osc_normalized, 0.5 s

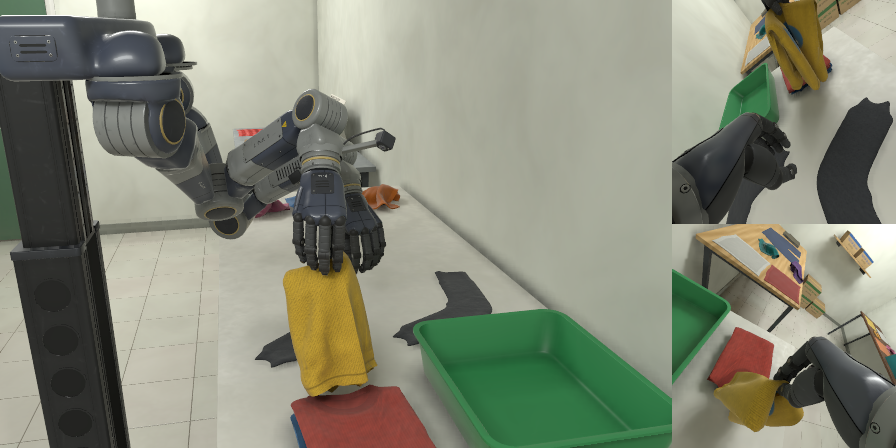R 346 -276 1054, 0 0 -100, -16 -99 0, 0, tips 6 36 124, 21 47 125, 3 54 127, -13 47 122, -28 49 109. L 431 -15 943, 0 -1 -100, -21 98 -1, 25, tips 15 -27 124, 21 -67 125, 4 -67 125, -12 -68 122, -27 -69 109. Base. Camera 211 -1071 1377, 17 94 -31, 98 -18 -1

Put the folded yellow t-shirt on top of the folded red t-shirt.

[0.074, -0.345, -0.149, 0.186, 0.112, -0.202, 1.00, 0.000, 0.000, 0.000, 0.000, 0.000, 0.000, 0.000, 0.000, 0.000, 0.000, 0.000, 0.000, 0.000, 0.000, 0.000, 0.003, 0.000, -0.001, 0.000, 0.000, 0.000, 0.48, 0.000, 0.000, 0.000, 0.000, 0.000, 0.000, 0.000, 0.000, 0.000, 0.000, 0.000, 0.000, 0.000, 0.000, 0.000, 0.000, 0.000, 0.000]
